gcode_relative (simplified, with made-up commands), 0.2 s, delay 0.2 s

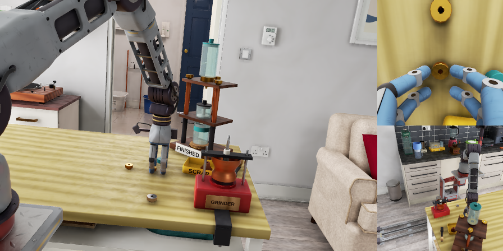R 815 -254 18, 1 -1 -100, 100 1 1, 28, tips 18 -21 147, 18 22 146, -18 22 146, -18 -22 146. Base. Camera -230 -342 454, 96 0 -26, 3 -100 10

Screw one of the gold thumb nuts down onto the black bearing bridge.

G91 G1 X0.5 Y0.2 Z-0.1 A0.0 B0.0 C0.0 S6.4
M100 (thumb) 0.0 -1.9 -0.3
M100 (index) 0.0 6.1 -0.1
M100 (middle) 0.0 1.6 -0.4
M100 (ring) 0.0 -1.6 -0.4
